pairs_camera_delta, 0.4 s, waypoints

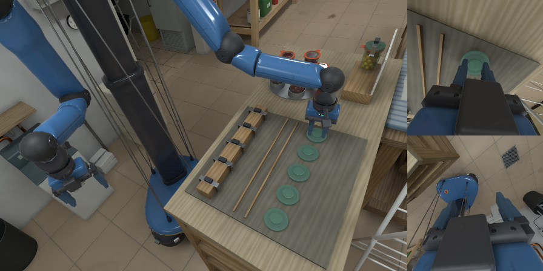R -354 175 735, 19 66 73, -84 49 -23, 94. L 406 -13 852, 18 66 73, 90 19 -40, 34. Base. Camera 719, -19 -66 -73

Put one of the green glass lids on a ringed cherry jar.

R: position x=-1 y=+1 z=+0 | L: position x=-5 y=-28 z=-7 rotation rx=-0.2 ry=+0.1 rz=-0.2 grip=-10 | base forward=+0 left=+0 turn_left=+0.0
